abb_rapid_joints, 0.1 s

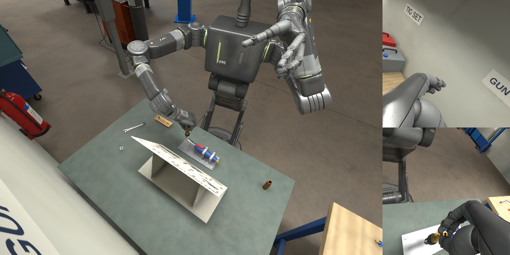R joints 89 33 -99 86 126 -71 -80, 423 -81 178, 0 0 -100, -56 83 0, 0, tips 14 39 124, 24 54 125, 6 52 124, -10 41 57, -22 41 52. L joints 91 24 -29 114 29 -113 115, 489 150 658, 76 -57 -31, -61 -79 -4, 96, tips 15 12 123, 21 -106 124, 4 -106 125, -13 -107 122, -28 -104 102. Torso joints 371. Base. Camera 916 159 878, -57 -25 -79, -42 91 1
T_ROB_R: MoveAbsJ [89.2,33.1,-98.8,86.2,126.5,-71.1,-80.4], vmax, fine, tool0;
T_ROB_R: g_MoveTo 0.0;
T_ROB_R: Set_thumb [14.0,38.9,123.6];
T_ROB_R: Set_index [24.1,54.5,125.0];
T_ROB_R: Set_middle [5.8,52.3,123.8];
T_ROB_R: Set_ring [-9.6,41.1,56.7];
T_ROB_R: Set_little [-21.6,41.0,51.6];
T_ROB_L: MoveAbsJ [90.9,24.4,-29.1,114.2,28.7,-112.7,114.9], vmax, fine, tool0;
T_ROB_L: g_MoveTo 96.0;
T_ROB_L: Set_thumb [15.0,12.0,123.1];
T_ROB_L: Set_index [21.1,-105.7,124.2];
T_ROB_L: Set_middle [4.0,-106.2,125.3];
T_ROB_L: Set_ring [-12.6,-106.9,121.5];
T_ROB_L: Set_little [-28.1,-104.4,102.2];
Set_torso [370.8];
Set_base [0.0,0.0,0.0];

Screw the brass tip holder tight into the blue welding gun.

T_ROB_R: MoveAbsJ [92.6,41.1,-104.0,99.3,118.5,-50.3,-51.5], vmax, fine, tool0;
T_ROB_R: g_MoveTo 0.3;
T_ROB_R: Set_thumb [16.0,48.8,120.1];
T_ROB_R: Set_index [21.9,48.2,123.0];
T_ROB_R: Set_middle [6.3,49.7,122.3];
T_ROB_R: Set_ring [-10.2,42.6,55.8];
T_ROB_R: Set_little [-21.3,41.0,51.7];
T_ROB_L: MoveAbsJ [90.6,24.5,-29.1,114.4,28.6,-112.6,115.0], vmax, fine, tool0;
Set_torso [372.9];
Set_base [0.1,0.1,0.0];
